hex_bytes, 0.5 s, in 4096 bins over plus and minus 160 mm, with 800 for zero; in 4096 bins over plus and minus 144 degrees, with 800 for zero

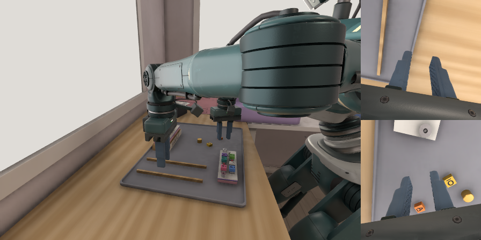R 173 331 740, 0 100 0, -98 0 -21, 28. L -45 269 460, 0 100 0, -23 0 -97, 28. Base. Camera 390, 0 33 94, 100 0 0

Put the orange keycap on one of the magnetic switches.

4276EC8947FD803758BF6800800800800800800BF6800800800
